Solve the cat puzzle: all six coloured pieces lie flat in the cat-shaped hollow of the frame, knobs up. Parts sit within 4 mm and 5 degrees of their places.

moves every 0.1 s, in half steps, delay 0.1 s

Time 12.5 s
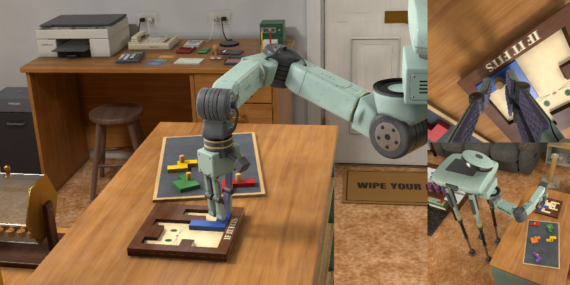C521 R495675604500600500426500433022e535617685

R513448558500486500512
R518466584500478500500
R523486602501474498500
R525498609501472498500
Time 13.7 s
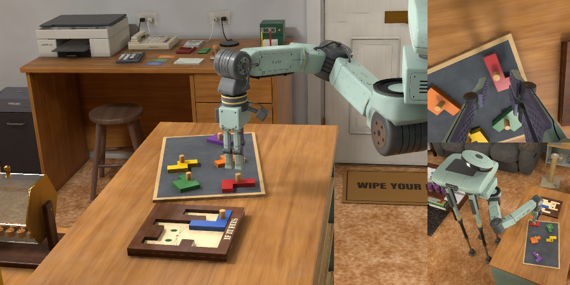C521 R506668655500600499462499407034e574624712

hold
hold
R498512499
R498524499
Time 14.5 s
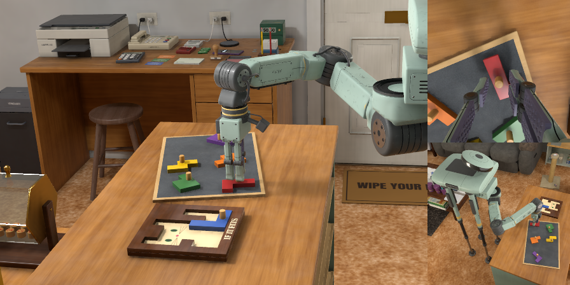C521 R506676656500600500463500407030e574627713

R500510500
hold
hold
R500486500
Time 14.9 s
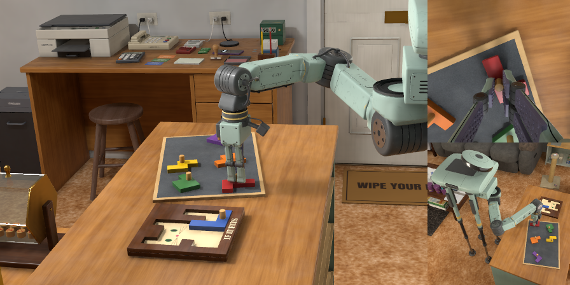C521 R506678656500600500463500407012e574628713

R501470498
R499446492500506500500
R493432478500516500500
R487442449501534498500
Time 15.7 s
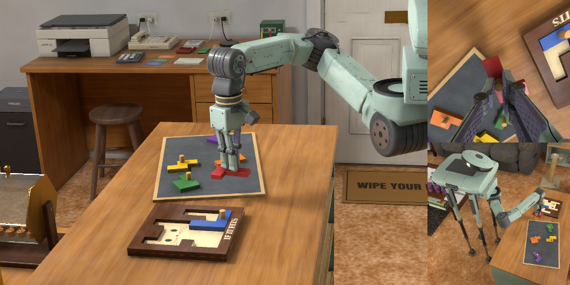C521 R502662637500600501427501432011e563613705

R478500403497570500500e426496452
R477502405497568500500e426504449
R478500403499568502500e429498442
R478500403499568502500e429506437
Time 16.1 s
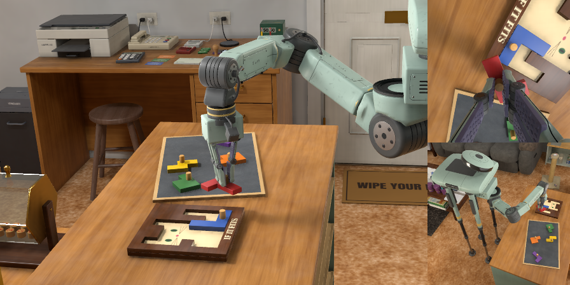C521 R497662616501600500403501477011e548610693

R478500403499568502500e436498432
R480502407499566502500e441500431
R481502413500564503500e446506432
R482510426499554502500
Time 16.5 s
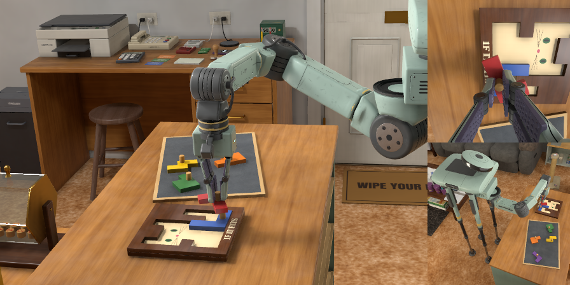C521 R493662595500600500404500527011e533610678

R486516441499542502500
R492520463499528502500
R497522480500516500500
R499514494
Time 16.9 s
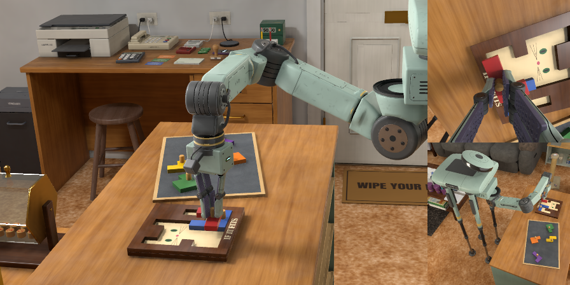C521 R491666584500600500415500553011e526610667

hold
hold
R500500500
R500502500
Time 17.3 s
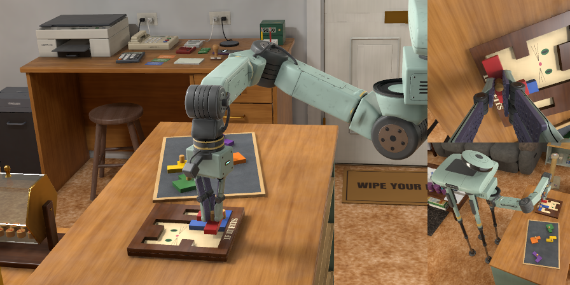C521 R491667584500600500416500554011e526610667

R498510499
R498520499499502502500
R500528500
R502528501
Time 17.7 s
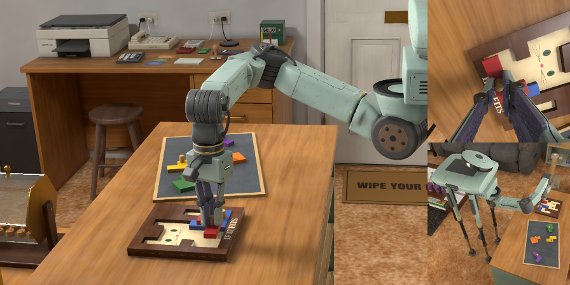C521 R490670584500600500416500555011e525611667

R500524500
R500520500
R500516500
R500514500
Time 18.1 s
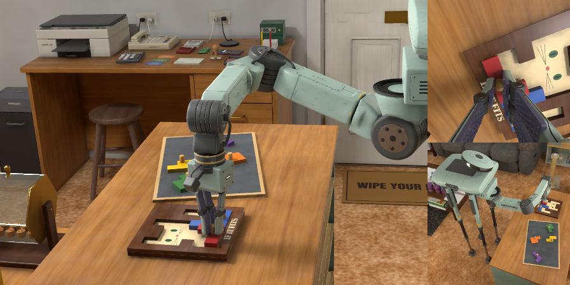C521 R490675584500600500416500555011e525614667

R500508500
hold
hold
R500500500500500500510
hold
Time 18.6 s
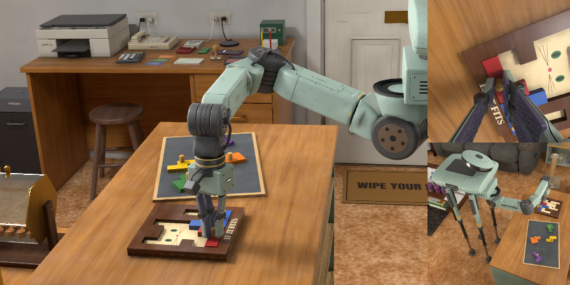C521 R490677584500600500416500555011e524615668

hold
hold
hold
hold
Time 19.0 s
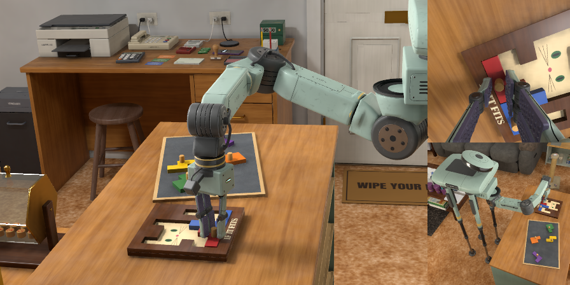C521 R490677584500600500416500555021e524615668

R500494500
R500482500
R499464512
R501446530501496498500
R504446557500492500513
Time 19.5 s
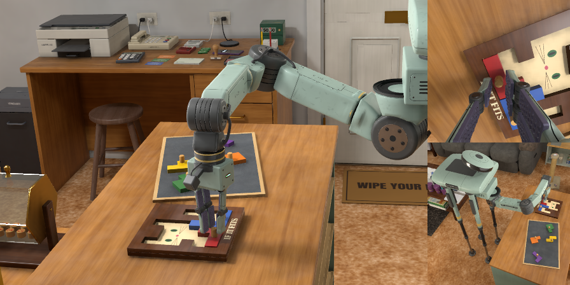C521 R490673584500600500416500555021e525613668

R504466584500488500500
R504486601501484498500
R505496607501484498500
R505498607500484500500
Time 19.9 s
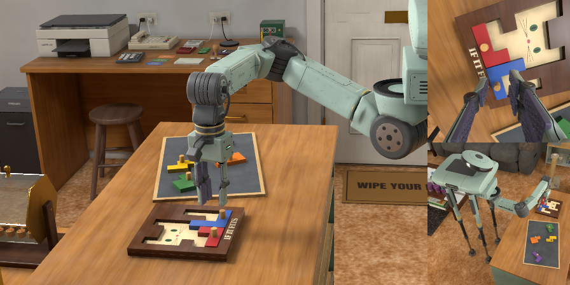C521 R491665601500600500412500547035e534611680

R504500611500482500500
R505502607501484498500
R505500607501484498500
R505500610501484498500
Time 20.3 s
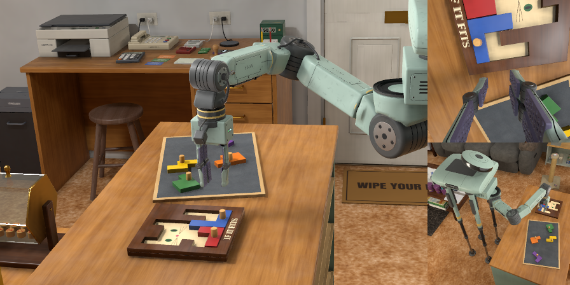C521 R492664625499600500407500536034e547616696

R504500611501484498500
R504500611501484498500
R504500608502482501500e563506533
R504500608502482501500e563492525
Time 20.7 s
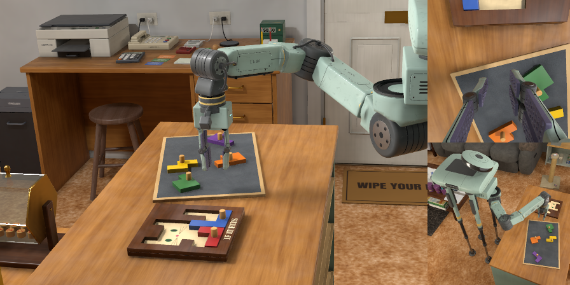C521 R493664649500600499403500524034e561620706

R505500607501484498500e557496521
R505500607501484498500
R505502607502484501500
R505500607502484501500e543496511
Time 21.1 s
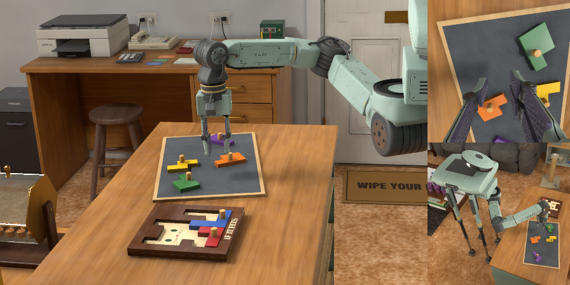C521 R493664673500600500401500511034e573621711

R505500610500484500500e538482505
R504498611500484500500e531490505
R505500610502484501500
R505502610503482500500
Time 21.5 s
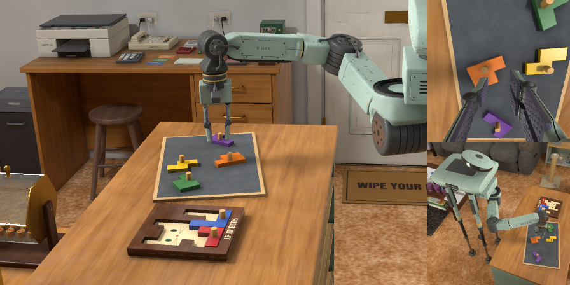C521 R494664697500600499400500499034e582620713

R505502610503482500500
R504506604502484501500
R501512594502486501500
R500518569502490501500
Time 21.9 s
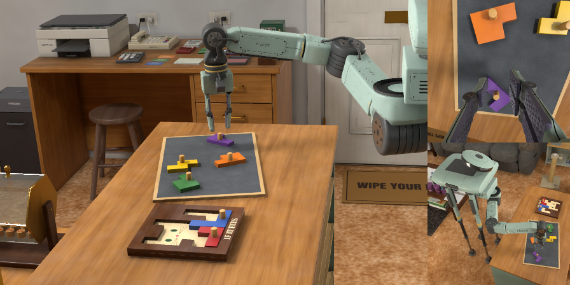C521 R495665721500600499401500486034e584623714

R499520539503494500500
R500516517
hold
R500502500
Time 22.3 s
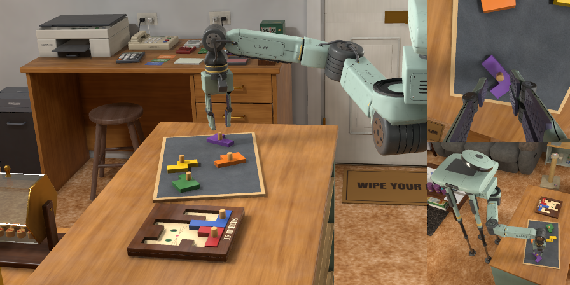C521 R495669731500600500402500481034e582625715

hold
hold
R498512499
R497524498
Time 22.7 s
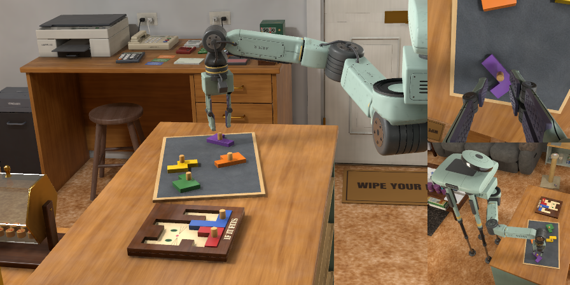C521 R496669731500600500402500481034e583625715

R497530498
R498532499499500502466
R500526500
R500518500
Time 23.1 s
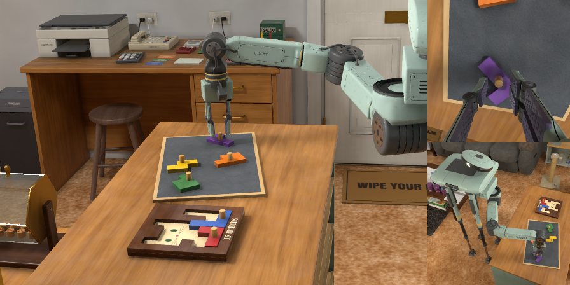C521 R495675731500600500402500481034e583628716

R500510500
hold
hold
hold
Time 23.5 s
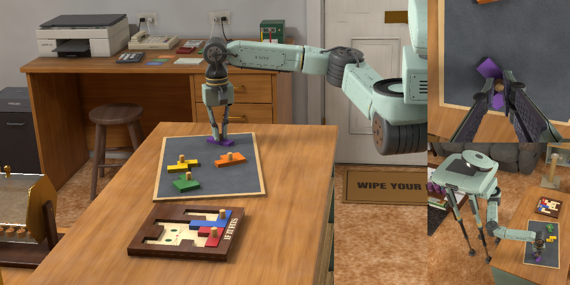C521 R495678731500600500402500481012e584629716

hold
hold
R498486499
R498470499
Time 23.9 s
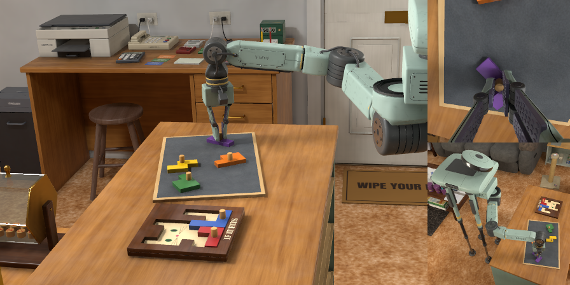C521 R495678731500600500402500481011e584629716

R499448492500504500500
R498434479501514498500
R496442450501534498500
R491462423500552500500
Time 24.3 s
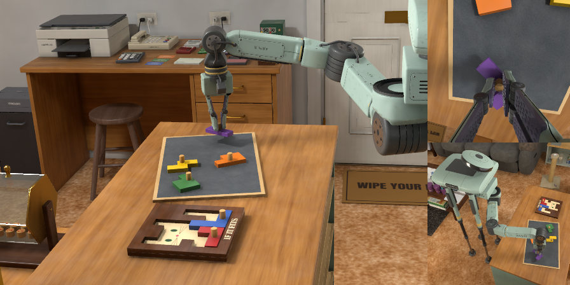C521 R495667729500600500401500486011e582624715

R489482409498560499500
R489494406498564499500
R489500401500566500500
R488500400499566502500
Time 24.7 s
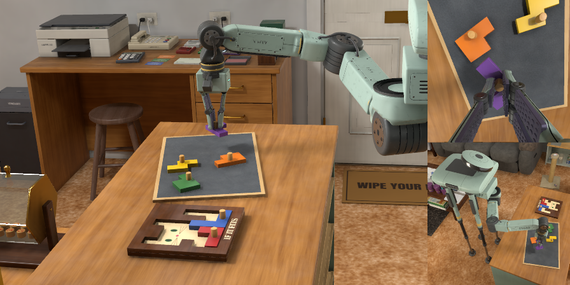C521 R493662710500600501404500529011e581618713

R488500400497566500500
R489500399497568500500
R489500399499568502500
R488500400500568500500
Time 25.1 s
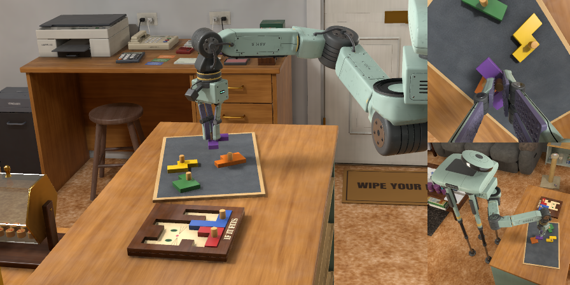C521 R490662688500600500429500571011e577613710

R489500401498566499500e457496484
R488500400499568502500e456500483
R486502402499568502500e452500481
R488498400500568500500e446500476
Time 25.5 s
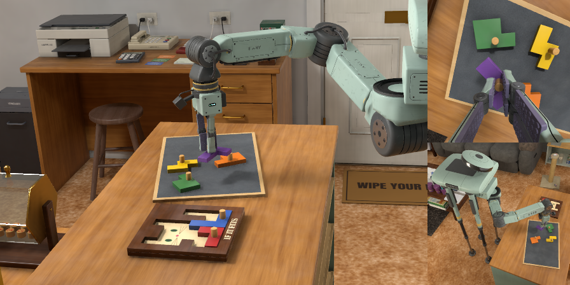C521 R488662666500600500473500596011e569610706

R489500401500566500500e443506474
R489500401500566500500e442506471
R489500401499566502500e444496465
R488500403499566502500e442500461
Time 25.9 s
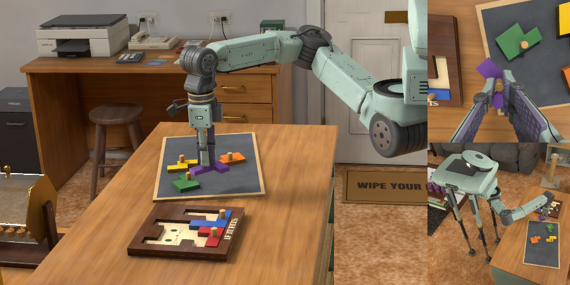C521 R486662644500600501523499597011e556610700

R488502403497566500500e443498457
R489504409498562499500e445504456
R491508423500554500500e449514461
R493516438500542500500e460512469
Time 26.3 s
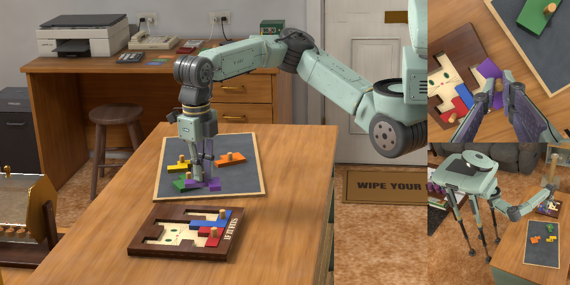C521 R484663623500600500566500576011e544610690

R495520462499526502500e478506482
R498522482499512502500
R499514494499504502500
R500504500500502500500
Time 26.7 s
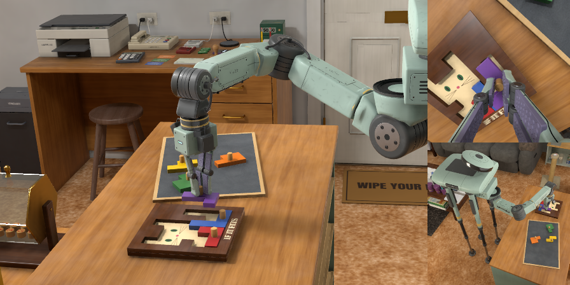C521 R483667614500600500580500560011e538612685

hold
R500498500
R500500500
R500510500
